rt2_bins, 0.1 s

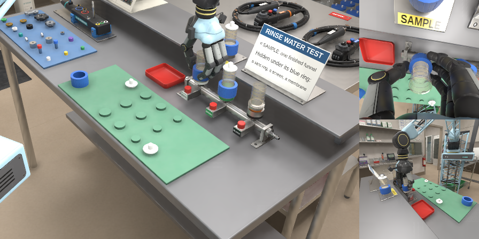R 848 -193 962, 0 1 -100, -32 -95 -1, 51, tips 0 -34 176, 30 27 177, 0 40 179, -30 26 177. Camera -231 -595 1626, 73 32 -60, 42 -91 4

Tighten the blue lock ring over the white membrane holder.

0 128 128 128 128 128 91 195 128 128 128 128 128 128 128 128 128 128 128 128
